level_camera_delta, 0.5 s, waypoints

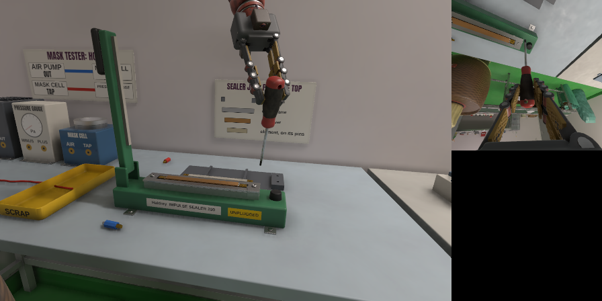R 87 26 488, 18 81 -56, 97 -4 25, 32. Base. Camera 296, 1 29 96, 100 -3 0

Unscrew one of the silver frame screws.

R478500524466505498468 B500500500
